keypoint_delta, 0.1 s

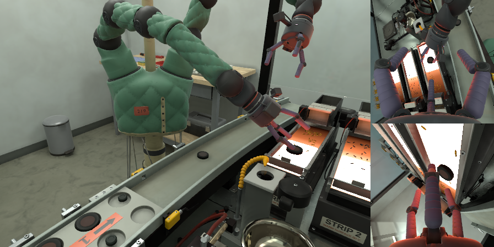R 321 318 625, 79 58 -21, -56 82 15, 67. L 299 136 727, -40 70 -59, -81 3 59, 102. Camera 369, 0 41 91, 100 -1 0

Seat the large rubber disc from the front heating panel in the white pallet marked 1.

R510513503499499495500500496 L499495501500499501499499500
